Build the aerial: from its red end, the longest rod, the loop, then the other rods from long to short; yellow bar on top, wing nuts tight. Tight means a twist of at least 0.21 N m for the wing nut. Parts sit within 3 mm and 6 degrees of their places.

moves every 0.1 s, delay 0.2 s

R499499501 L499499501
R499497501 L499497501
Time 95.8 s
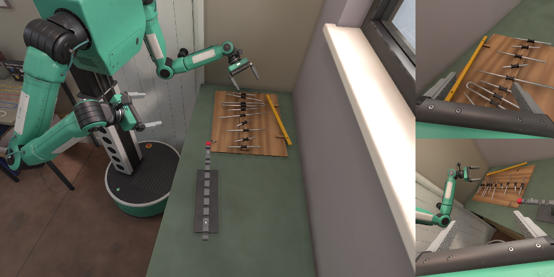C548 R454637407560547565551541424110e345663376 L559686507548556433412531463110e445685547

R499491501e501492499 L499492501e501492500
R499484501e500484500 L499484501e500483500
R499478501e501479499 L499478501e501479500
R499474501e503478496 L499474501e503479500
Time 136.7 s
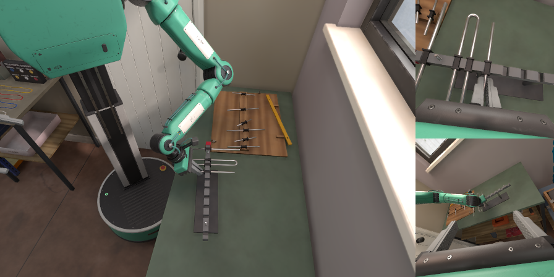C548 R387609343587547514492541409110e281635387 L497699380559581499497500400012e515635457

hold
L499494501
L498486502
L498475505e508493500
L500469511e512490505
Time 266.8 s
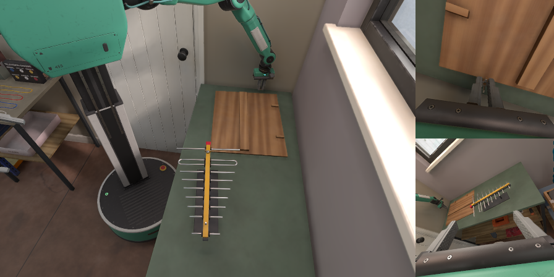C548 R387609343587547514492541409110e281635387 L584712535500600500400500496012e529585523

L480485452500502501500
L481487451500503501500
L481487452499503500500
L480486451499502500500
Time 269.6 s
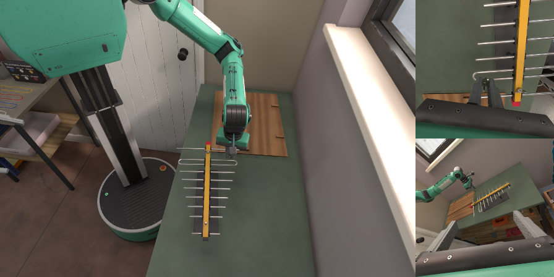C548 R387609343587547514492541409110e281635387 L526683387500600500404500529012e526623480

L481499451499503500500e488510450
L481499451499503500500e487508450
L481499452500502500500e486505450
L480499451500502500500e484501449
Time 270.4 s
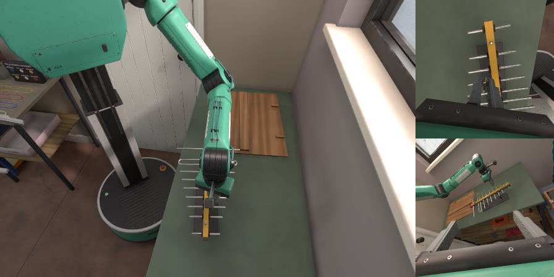C548 R387609343587547514492541409110e281635387 L507683340500600500407500537012e514631436

L492510479
L496513491
L499511499
L500506502
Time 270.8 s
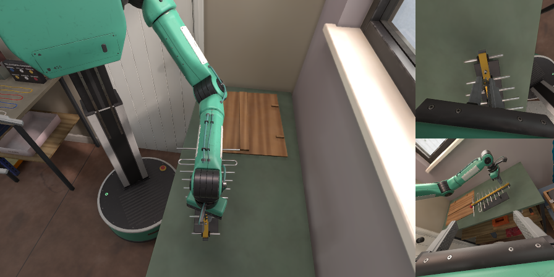C548 R387609342587547514492541409110e281635387 L502686327500600500408500539012e506629421

L501501502
hold
hold
hold
hold
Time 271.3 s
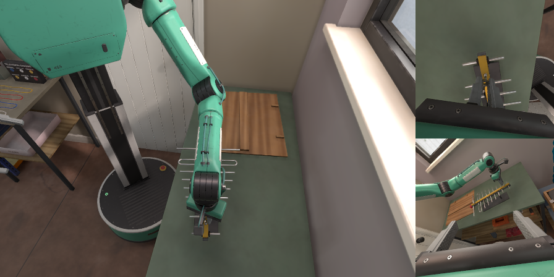C548 R387609343587547514492541409110e281635387 L502689327500600500408500539012e505630421

L501499502
L502499502
L501499502
hold
hold
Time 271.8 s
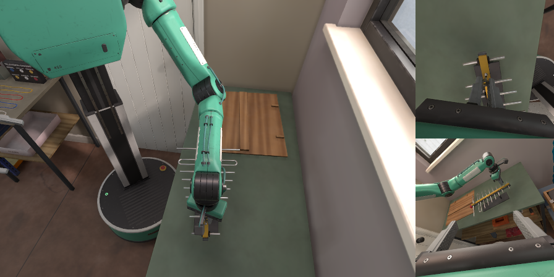C548 R387609343587547514492541409110e281635387 L503689327500600500408500539012e505630421

L499501500
L498503499
L498505498
L498506498
L499505499
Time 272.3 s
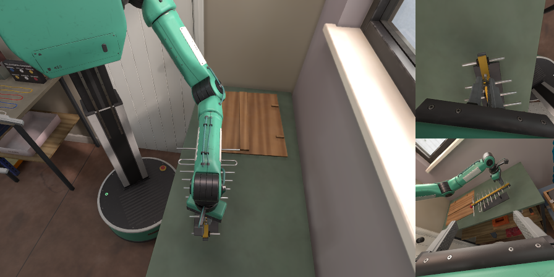C548 R387609343587547514492541409110e281635387 L502690327500600500408500539012e504630420

L500505501
L500505502e501498498
L500506502
hold
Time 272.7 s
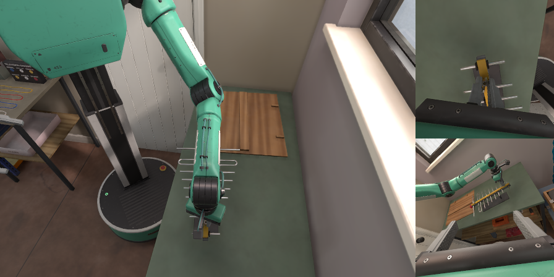C548 R387609343587547514492541409110e281635387 L502692326500600500408500539012e503630419

hold
hold
hold
L500502502
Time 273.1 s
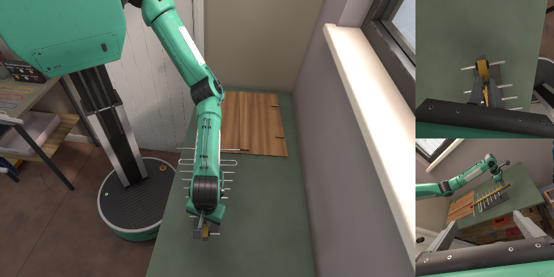C548 R386609343587547514492541409110e281635387 L502692326500600499408501539012e504629419

L500498502
L500497503
hold
hold
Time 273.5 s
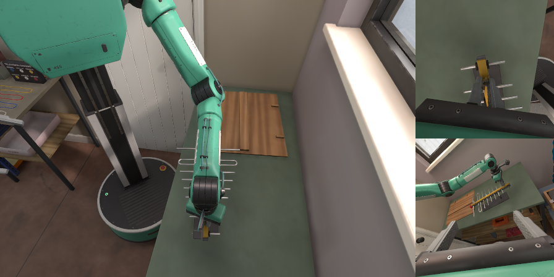C548 R387609342587547514492541409110e281635387 L502692326500600500408500539012e504629419

L500500503
L500502502
L500504501
L500505501
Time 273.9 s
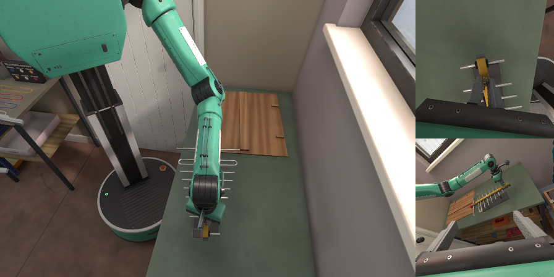C548 R387609343587547514492541409110e281635387 L502692327500600500408500539012e504630420

L500505501
L500502501
hold
hold
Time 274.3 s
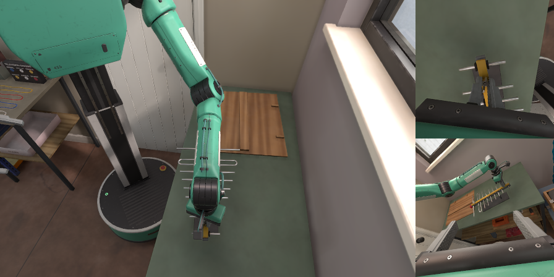C548 R387609342587547514492541409110e281635387 L502694326500600500408500539012e503630420

hold
L500500502500522500500
L500500502500544500500
L500500502500552499500e513489497
L500500502500553499500
L500500502500552500500
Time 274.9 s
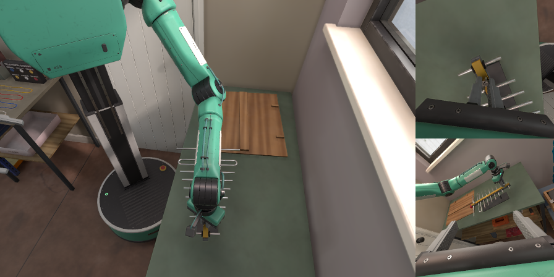C548 R387609343587547514492541409110e281635387 L502694326500600500425500566012e505628419

L500500502500552499500
L500500502500552499500e510487495
L499500502500552500500
L499501502500553500500
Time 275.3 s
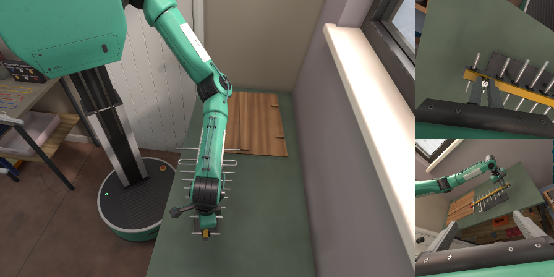C548 R387609343587547514492541409110e281636387 L502694326500600500496500600012e510624418

L499501502501553499500
L499501502500552499500
L499501502500553500500e506489495
L499501502501553500500
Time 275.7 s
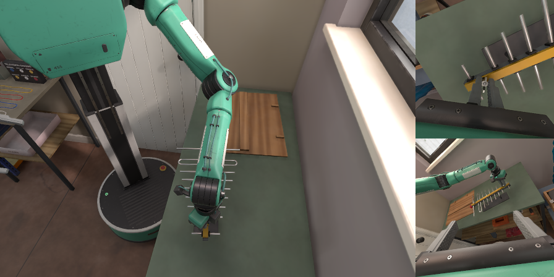C548 R387609343587547514492541409110e281635387 L502694326500600500569500573012e514619417

L499501502501552500500
L499501502500552500500
L499501502500553499500
L499501502500552499500e504490494
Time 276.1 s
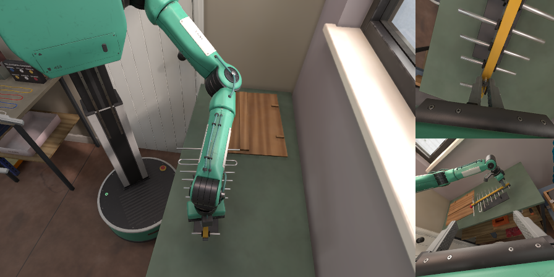C548 R387609343587547514492541409110e281635387 L502694326500600500599500511012e517615415

L499501502500552500500
L499501502501553500500
L499501502500553499500
L499501502500553499500
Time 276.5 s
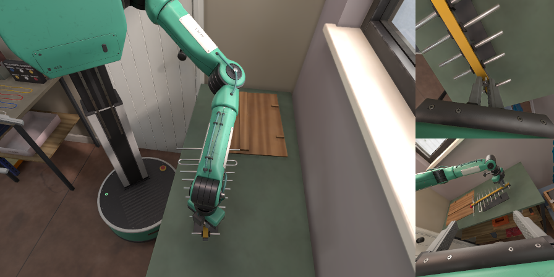C548 R387609343587547514492541409110e281635387 L502694326500600500571500429012e519610414

L499501502500552500500e501492494
L499501502500552500500
L499501502500553499500
L499501502500553499500
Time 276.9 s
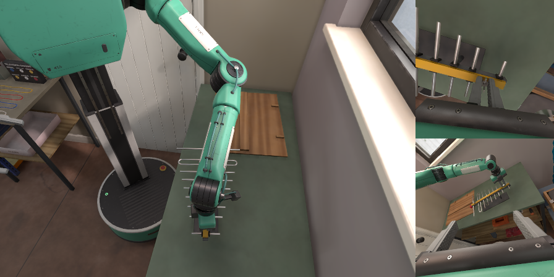C548 R387609343587547514492541409110e281635387 L502694326500600500499500400012e520607412

L499501503500553500500
L499501503500552500500e501493494
L499501503500553500500
L499501503500552500500
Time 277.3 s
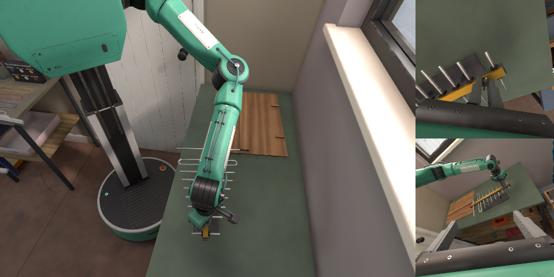C548 R387609343587547514492541409110e281635387 L502694326500600499427500431012e521604411

L499501503500549499500
L499501503500530499500
L499501503501511500500
hold
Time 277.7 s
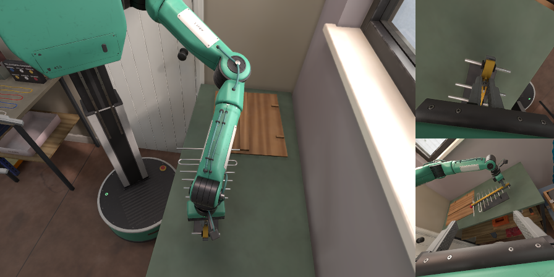C548 R387609342587547514492541409110e281635387 L502694326500600499400500502012e522602410

hold
L499501503500499500529
hold
hold
